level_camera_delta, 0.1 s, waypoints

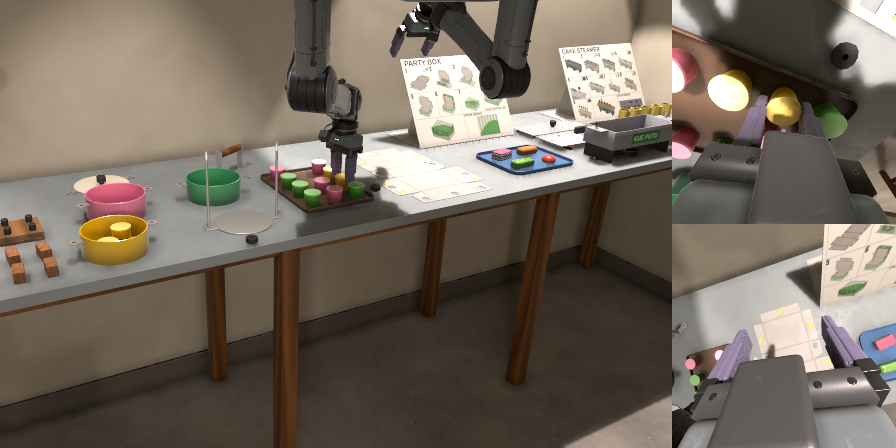R 227 331 2000, -23 83 51, 91 0 41, 94. L 45 628 1733, 0 100 0, 66 0 -75, 43. Base. Camera 1469, 2 41 91, 100 -4 0

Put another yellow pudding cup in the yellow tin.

R500500500500500500500 L498473500500500500496 B499500500
